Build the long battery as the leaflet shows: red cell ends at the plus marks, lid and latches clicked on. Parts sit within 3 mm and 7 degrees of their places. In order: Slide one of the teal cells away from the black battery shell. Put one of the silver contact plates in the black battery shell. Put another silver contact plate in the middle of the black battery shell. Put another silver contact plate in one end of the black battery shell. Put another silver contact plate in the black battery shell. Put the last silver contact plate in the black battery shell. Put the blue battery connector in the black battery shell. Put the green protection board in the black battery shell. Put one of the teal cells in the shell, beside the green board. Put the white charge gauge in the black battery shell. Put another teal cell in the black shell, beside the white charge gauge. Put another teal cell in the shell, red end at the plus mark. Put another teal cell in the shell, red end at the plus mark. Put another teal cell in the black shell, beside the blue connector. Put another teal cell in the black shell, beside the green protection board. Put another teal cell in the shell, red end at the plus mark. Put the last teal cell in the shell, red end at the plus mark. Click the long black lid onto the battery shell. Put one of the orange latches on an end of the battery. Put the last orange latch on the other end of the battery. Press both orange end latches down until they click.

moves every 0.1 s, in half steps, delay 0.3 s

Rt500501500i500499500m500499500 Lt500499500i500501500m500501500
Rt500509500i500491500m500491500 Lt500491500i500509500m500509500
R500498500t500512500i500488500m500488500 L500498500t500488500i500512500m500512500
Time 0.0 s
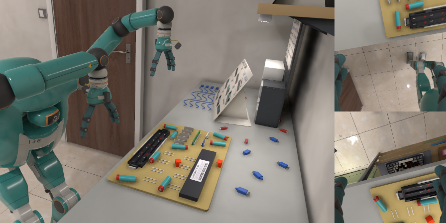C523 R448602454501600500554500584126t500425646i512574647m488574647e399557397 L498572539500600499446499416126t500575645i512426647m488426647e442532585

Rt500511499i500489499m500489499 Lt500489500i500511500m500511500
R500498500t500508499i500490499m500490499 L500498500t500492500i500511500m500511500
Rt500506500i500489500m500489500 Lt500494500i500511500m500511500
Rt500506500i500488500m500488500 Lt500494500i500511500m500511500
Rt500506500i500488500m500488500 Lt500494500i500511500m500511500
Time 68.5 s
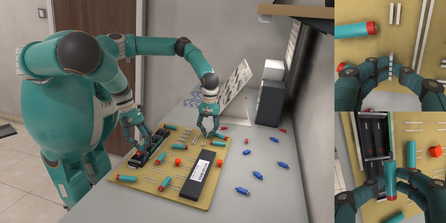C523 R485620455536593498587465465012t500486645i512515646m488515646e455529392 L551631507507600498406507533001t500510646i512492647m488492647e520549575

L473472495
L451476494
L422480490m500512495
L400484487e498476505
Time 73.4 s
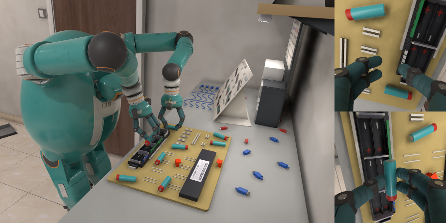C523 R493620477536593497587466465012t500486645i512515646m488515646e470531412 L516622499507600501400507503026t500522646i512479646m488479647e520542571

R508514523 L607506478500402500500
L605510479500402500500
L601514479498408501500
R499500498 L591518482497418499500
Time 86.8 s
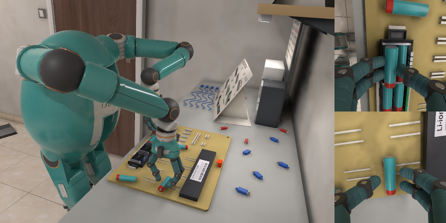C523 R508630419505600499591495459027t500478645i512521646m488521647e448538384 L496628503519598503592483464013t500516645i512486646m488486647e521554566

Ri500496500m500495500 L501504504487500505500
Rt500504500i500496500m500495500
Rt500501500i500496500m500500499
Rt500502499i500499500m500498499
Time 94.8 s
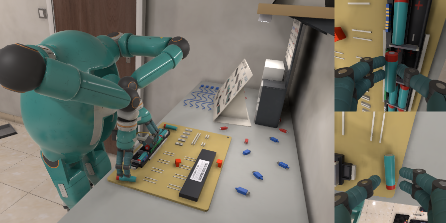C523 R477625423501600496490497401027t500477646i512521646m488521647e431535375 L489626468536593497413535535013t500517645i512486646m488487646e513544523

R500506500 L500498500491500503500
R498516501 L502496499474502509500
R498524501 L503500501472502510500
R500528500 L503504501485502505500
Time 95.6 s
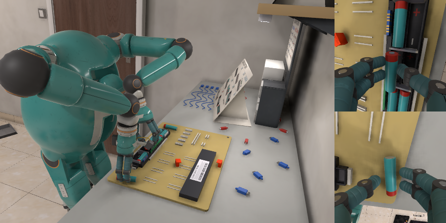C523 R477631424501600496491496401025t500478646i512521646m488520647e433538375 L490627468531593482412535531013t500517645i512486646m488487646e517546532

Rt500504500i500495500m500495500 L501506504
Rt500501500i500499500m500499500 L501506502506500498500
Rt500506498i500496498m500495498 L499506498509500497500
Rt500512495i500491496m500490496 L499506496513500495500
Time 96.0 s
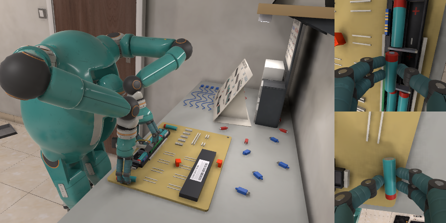C523 R477631423501600496491497401015t500483646i512516647m488515647e433539375 L490628468531593482412535531013t500517645i512486646m488487646e517547532

Rt500516493i500488495m500487495 L501504497511498496500
hold
Rt500516493 L500502500502500499500
hold
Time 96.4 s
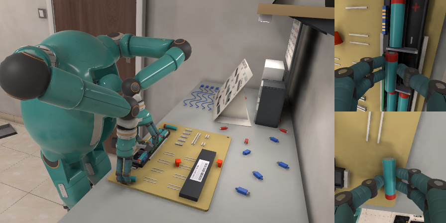C523 R477631423501600496491497401013t500484645i512515646m488514647e433539374 L490629468534594490413535534013t500517645i512486646m488487646e515546527

hold
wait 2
Lt500493497i500505498m500507497
Lt500499500i500501500m500501500
Lt500502500i500499500m500499500
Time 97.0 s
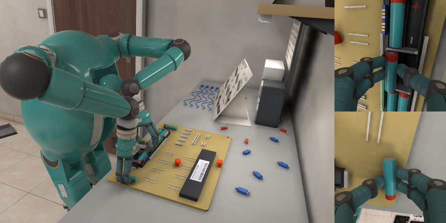C523 R477632423501600496491497401013t500484645i512515646m488514647e433539375 L490629468534594491413535534013t500517645i512486646m488487646e515546527

L500500500t500502500i500497500m500497500
Lt500503500i500496500m500496500
Li500496500m500496500
Li500496500m500495500
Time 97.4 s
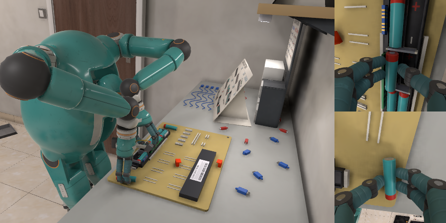C523 R477632423501600496491497401013t500484645i512515646m488514647e433539374 L490629468534594491413535534017t500519645i512485646m488485646e515546527

hold
hold
hold
hold
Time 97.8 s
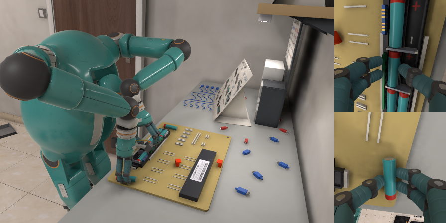C523 R477631423501600496491497401013t500484645i512515646m488514647e433539374 L490629468534594491413535534024t500521646i512480646m488480646e515546527

hold
R501496502 L500496500
R501486502 L500490500
R501476502 L501482502
R501468504 L502474506
R501468515499490498500 L508472516501490502500
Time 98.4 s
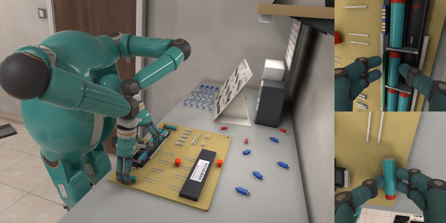C523 R477630423501600496491497401013t500484645i512515646m488514647e432538375 L490628468534594491413535534025t500521646i512480646m488479646e515546527

R502472525495468498500 L516476533500470506500
R505476543490444497500e537484521 L527484558500448511500
R508482563489424493500e556484531 L539490584501428515500
R508490576490412489500e560490536 L547492600500416517500
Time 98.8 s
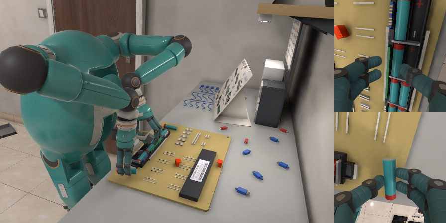C523 R477624426503600495501495400013t500484645i512515646m488514647e433535375 L491623472533594494409533525025t500521646i512480646m488479646e516542531

R508498580489406487500e560500538 L547498606496414518500
R506500576493410486500e553502536 L549500606493414515500
R504510571495416487500e542508529 L549508606490412514500
R503516556498430488500e533514522 L547514602490416512500
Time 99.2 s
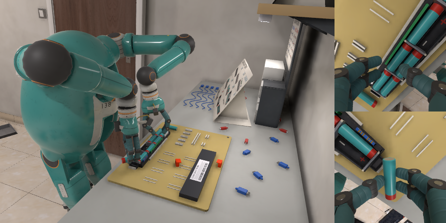C523 R479621441515598491559484421013t500484645i512515646m488514647e445533383 L500621492520598508407522469025t500521646i512480646m488479646e521543552

R504514541501450491500 L543512595489422510500
R500516523501472496500 L534520581490436508500
R502506510501488497500 L527516556492454503500e474498571
L516514533496472501500
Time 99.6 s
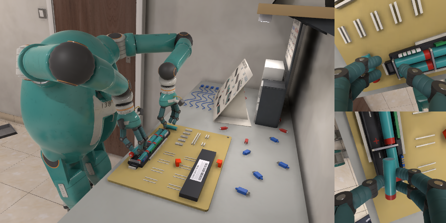C523 R480624454526597499589476460013t500484645i512515646m488514647e453535388 L510624514505600508442509419025t500521646i512480646m488479646e518545581

hold
hold
hold
hold
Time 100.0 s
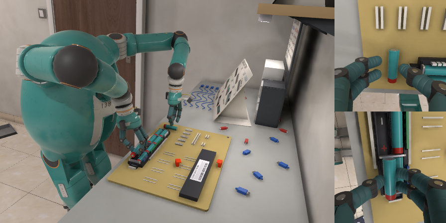C523 R480625456527596501590475465013t500484645i512515646m488514647e453536388 L513626523502600505463505407025t500521646i512480646m488479646e515544591

R502500499479500507500 L498512501
R503500501460500514500 L499522498498502501500
R503504503470500511500 L502528499
R503508501489500504500 L503524501t500495500i500503500m500504500
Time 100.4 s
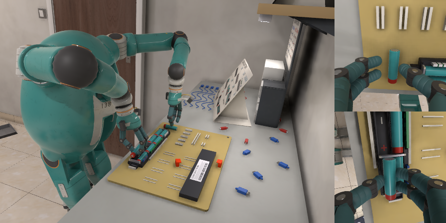C523 R480625455525597496591475466013t500484645i512515646m488514647e456535391 L513627522502600505463505407025t500521646i512480646m488479646e515545591

R499508498 L499518498i500504500m500505500
R499508503 L499510498t500499500
R501506504504500499500 Lt500502500i500504500m500500501
R501506502508500497500 L501502502i500504501m500499500
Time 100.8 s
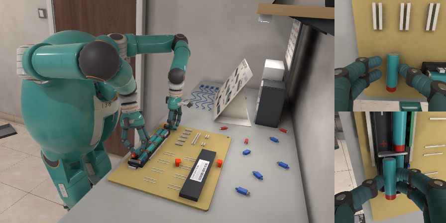C523 R480626455520596483592475470013t500484645i512515646m488514647e463535399 L513632522501600504462504408019t500518646i512482646m488482647e515548591

R499506498511500496500t500515494m500487495 Li500504501
R499506496513500495500 Li500505500
Lt500499500i500502499m500501500
Lt500493498i500505498m500506499
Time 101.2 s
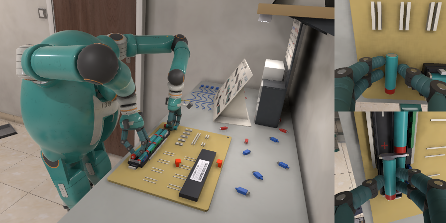C523 R480628456522597487592475468013t500484645i512515646m488514647e462537397 L513633522501600504462504408018t500519645i512485647m488482647e515548591

Lt500487495i500509496m500510497
R500500500 Lt500484494i500512495m500512496
Rt500511495i500491497m500490496 L500498500m500510496
Rt500504499i500497499m500497499 L500492500t500485494i500513495m500511496
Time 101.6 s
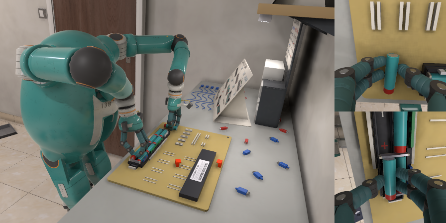C523 R480628456523597491591475468013t500484645i512515646m488514647e460537394 L513633522501600504462504408014t500517645i512487647m488485646e515549591

Rt500499500i500501500m500501500 L499482498
Rt500498500i500502500m500502500 L499472496
R500498500t500497500i500503500m500503500 L495466491500496500500
R500494500t500497500i500504500m500504500 L486470479497478499500
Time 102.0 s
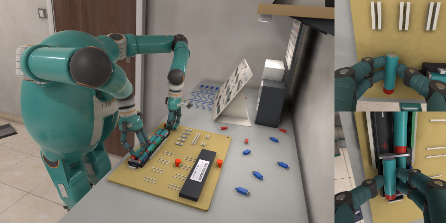C523 R480628456523597491591475468015t500483645i512515646m488515647e460537394 L513631522501600504462504408013t500516645i512487647m488486646e515548591

R500488500m500505500 L477474459493458498500
R504484499i500503500 L462480437491436499500e518500451
R511480496t500497500i500504500m500504500 L449486418490420497500e524506425
R527478492503500501500t500488500i500512500m500512500 L444492410490414495500e524514408
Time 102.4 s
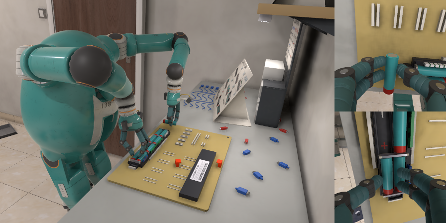C523 R480627456523597491591475468022t500479646i512519646m488519647e460536394 L510625517502600502477502403013t500516645i512487647m488486646e516545588

R547478488504500505500t500481500i500519500m500519500 L446496409489412493500
R572484481503500509500t500481500i500519500m500519500 L444500410490412491500
R599488473504500511500i500513500 L446502409492410490500
R612492468504500511500e510500511 L447508413496414489500
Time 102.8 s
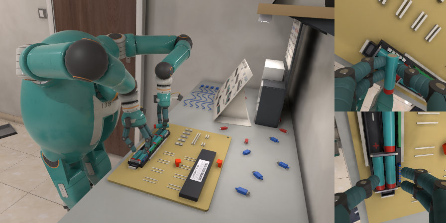C523 R486622454522597492592477467044t500469646i512530646m488530647e457532393 L499623499507600497537494407013t500516645i512487647m488486646e521548570

R614496468504500511500e522510520 L452514420498420490500
R614500469506500511500e530522525 L462514437497438491500
R613506470506500511500 L474516458498458494500
R609508471503500509500 L488510479499478498500
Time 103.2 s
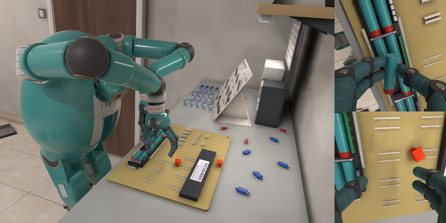C523 R509620448513599495593486467068t500457646i512542646m488542647e460533395 L488624480517598501584486447013t500516645i512487647m488486646e519553541

R599512473503500508500
R575516479502500506500
R550516486501500504500
R526510491
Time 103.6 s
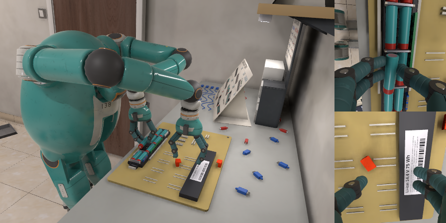C523 R531622442504600499594495466069t500457646i512542646m488542647e468541404 L485626474520598504592483465013t500516645i512487647m488486646e517556532

L498500501
R502500499
hold
R500502500
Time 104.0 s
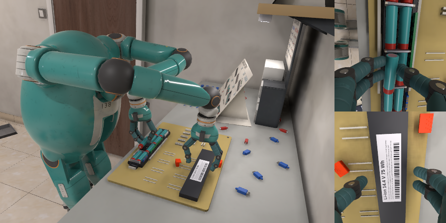C523 R538624440502600500594498466069t500457646i512542646m488542647e471546409 L485626474520598504592483465013t500516645i512487647m488486646e517556532

R500510500 L504502499499496498500
R500522500 L506506498497490499500
R500528500 L503508497
R500528500t500503500i500496500m500497500 L501508496
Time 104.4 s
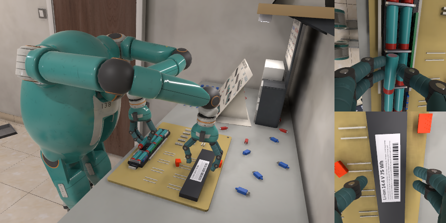C523 R538625440503600499594497466069t500457646i512542646m488542647e471546409 L485626474520598504592482466013t500516645i512487647m488486646e517556532

R500520500t500505500i500495500m500495500 L499506496496500501500
R499512498i500495500 L500506500492500503500
R500506500t500505500i500495500m500495500 L501506504489500504500
R500502500t500505500i500495500m500495500 L501506504487500505500
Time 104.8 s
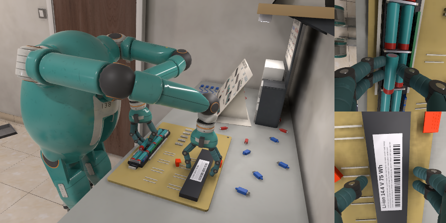C523 R538630440502600499594497466064t500459646i512540646m488540647e472549409 L485628473520598503593482469013t500516645i512487647m488486646e517558532

Rt500505500i500495500m500495500 L501504502491500503500
Rt500501500i500499500m500495500
Rt500503500i500498500m500498500
Rt500510498i500493499m500494499
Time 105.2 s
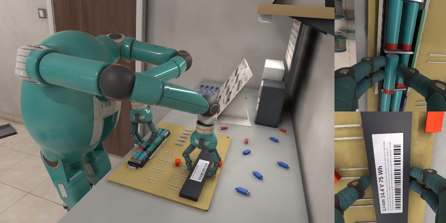C523 R538631440502600499594497466055t500463646i512535647m488535647e472550409 L485629474517598495594482471013t500516645i512487647m488486646e518560538

Rt500517496i500489498m500489498
Rt500518496i500487498m500488498
Rt500518496i500486497m500486497 Lt500489495i500510496m500509496
R502492499 Lt500496499i500504499m500504499
R500484500 Lt500501500i500499500m500499500
R499472503 Lt500502500i500498500m500498500
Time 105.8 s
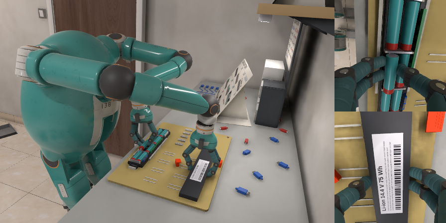C523 R538631440502600499594497466052t500464645i512534646m488534647e472550409 L485629474517598494594482471013t500516645i512487647m488486646e518560538

R495464504502504499500 Lt500503500i500497500m500497500
R489468510502520499500 L500494500t500504500i500497499m500497499
R483480517500542500500 L501486502t500505501m500498500
R472486527498566501500e496470501 L501478504t500503501i500496500m500498500
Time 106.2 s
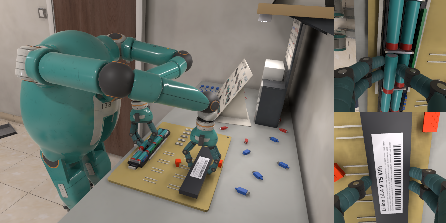C523 R537625440503600500594497465052t500464645i512534646m488534647e471546408 L485629474517598495594482471017t500517644i512484647m488483646e518560538

R460486536498586501500e494464502 L503472508t500503500i500494500m500496500
R453490540499594503500e494468502 L508470523501500502500t500504500i500493500m500494500
R451494541501596502500e497472503 L515474541501500504500i500495500
R454496542500596500500 L524478566503500508500
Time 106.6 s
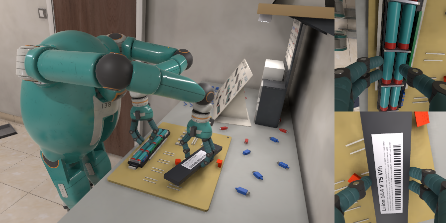C523 R532622446503600498569497427052t500464645i512534646m488534647e470540408 L486625475517598495594482471025t500522645i512480646m488480646e519557539

R454496542500598500500 L532480588503500508500e512476604
R452498543501598502500 L536486600503500509500t500501500e505476619
R452498543501596502500 L537490602503500509500e496480625
R453500540500596500500 L536494600503500509500
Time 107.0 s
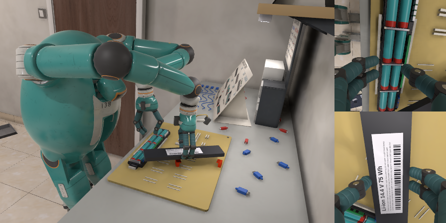C523 R521621455501600498504498400052t500464645i512534646m488534647e469534408 L490620488512599496595487470033t500525645i512475646m488475646e521553555

R453500540500596500500 L536498600503500509500
R453500540500596500500 L534502594503500509500
R451504541500598500500e502472525 L531506587505500507500
R453506540500598500500e505470530 L526510565504500505500
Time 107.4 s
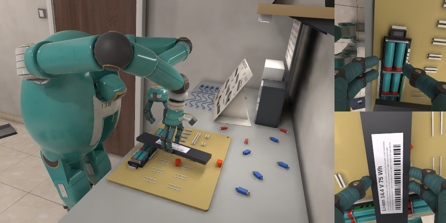C523 R511621464500600499438499422052t500464645i512534646m488534646e469529411 L498618510505600498595494470034t500526645i512475646m488475646e518549582

R453506540500596500500 L518512544
R456510537500590500500 L508510523501500502500
R460510536500584500500
R469510526500566500500 L500500500
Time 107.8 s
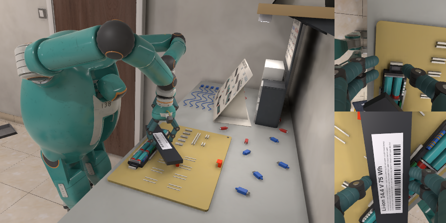C523 R500622473500600500402500482052t500464645i512534646m488534646e470523417 L503620525501600500595499470034t500526645i512475646m488475646e512547598

R479510518500544500500
R488506509500522500500
hold
R500500500
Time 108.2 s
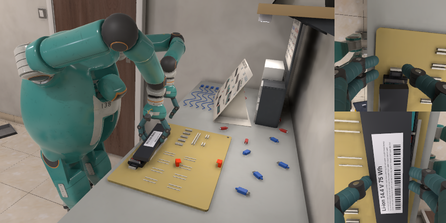C523 R493624479501600501405500531052t500464645i512534646m488534646e472520423 L504620526500600500595500470034t500526645i512475646m488475646e511547599

hold
L503500497500502500500
R500504500501500502500 L516494479503516501500
R498506501 L532488454504534501500
R499510498 L552488426506554500500
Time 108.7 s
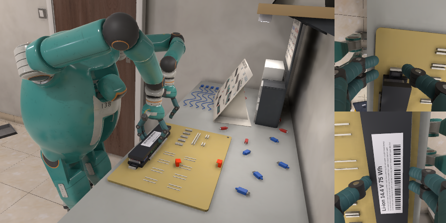C523 R493625479500600501406500533052t500464645i512534646m488534646e472520423 L504620526500600500595500470034t500526645i512475646m488475646e511547599

R499510498 L566492406508568499500e539502397
R500510500502500499500 L572496398508576499500e533500386
R500510500 L572498398508578497500
R500510500 L572500398507578495500
